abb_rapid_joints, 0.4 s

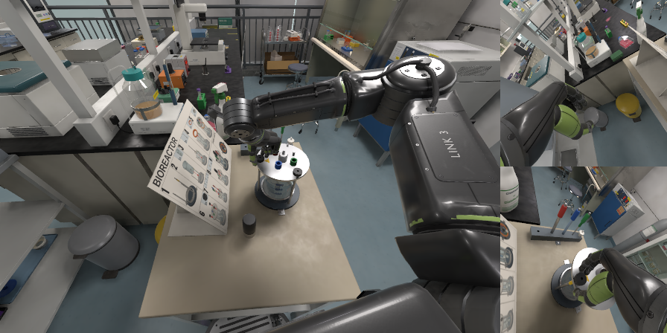R joints 108 28 -109 105 73 -99 128, 496 -157 189, 0 0 -100, 60 -80 0, 37, tips 15 21 124, 23 73 125, 7 72 125, -10 41 65, -22 40 57. L joints 94 68 -42 102 81 -109 27, 424 387 425, 0 1 -100, -100 0 0, 32, tips 15 -23 124, 21 -71 125, 4 -70 125, -12 -71 121, -27 -72 109. Torso joints 461. Base. Head -15 46. Camera 101 -19 581, 67 -18 -72, -26 -97 0
T_ROB_R: MoveAbsJ [107.6,27.8,-109.0,105.2,73.2,-99.1,127.8], vmax, fine, tool0;
T_ROB_R: g_MoveTo 36.5;
T_ROB_R: Set_thumb [14.8,21.2,124.5];
T_ROB_R: Set_index [23.2,73.0,125.0];
T_ROB_R: Set_middle [6.6,72.4,125.1];
T_ROB_R: Set_ring [-9.8,40.5,64.9];
T_ROB_R: Set_little [-21.6,39.6,57.4];
T_ROB_L: MoveAbsJ [94.5,68.5,-42.3,102.2,81.5,-108.9,26.9], vmax, fine, tool0;
T_ROB_L: g_MoveTo 31.9;
T_ROB_L: Set_thumb [14.9,-23.3,124.1];
T_ROB_L: Set_index [20.7,-70.5,125.5];
T_ROB_L: Set_middle [4.0,-70.0,125.0];
T_ROB_L: Set_ring [-12.2,-70.7,121.1];
T_ROB_L: Set_little [-27.3,-72.5,108.9];
Set_torso [461.3];
Set_base [0.0,0.0,0.0];
Set_head [-14.9,46.0];

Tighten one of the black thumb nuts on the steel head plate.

T_ROB_R: MoveAbsJ [109.1,29.1,-109.9,107.1,72.2,-96.4,124.0], vmax, fine, tool0;
T_ROB_R: Set_thumb [15.0,21.3,124.5];
T_ROB_R: Set_index [23.6,73.5,125.0];
T_ROB_R: Set_middle [6.6,72.9,125.1];
T_ROB_R: Set_ring [-9.8,40.5,65.5];
T_ROB_R: Set_little [-21.9,39.7,59.1];
T_ROB_L: MoveAbsJ [94.5,68.5,-42.2,102.3,81.5,-109.0,26.9], vmax, fine, tool0;
T_ROB_L: g_MoveTo 32.0;
T_ROB_L: Set_thumb [15.5,-23.7,124.0];
T_ROB_L: Set_little [-27.3,-72.6,108.9];
Set_head [-14.7,46.0];
